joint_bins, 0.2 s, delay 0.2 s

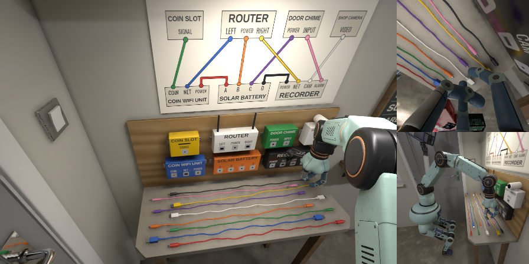R joints 30 37 73 4 58 42, 505 -310 843, 1 -5 -100, 28 -96 5, 29, tips 0 28 102, 17 10 147, -17 10 147. Torso joints 159. Base. Head -8 34. Camera 69 198 1428, 82 -11 -56, -13 -99 0

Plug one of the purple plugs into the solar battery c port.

126 128 139 129 115 127 52 128 128 128 128 128 128 128 128 128 128 128 128 128 128 128
